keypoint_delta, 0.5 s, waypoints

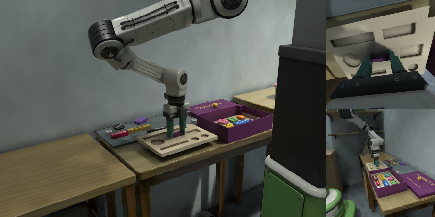R 43 480 1141, -1 100 0, 83 0 56, 49. Base. Camera 535, -1 31 95, 100 2 0

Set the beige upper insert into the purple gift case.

R546431527507499503492500493 B500500500
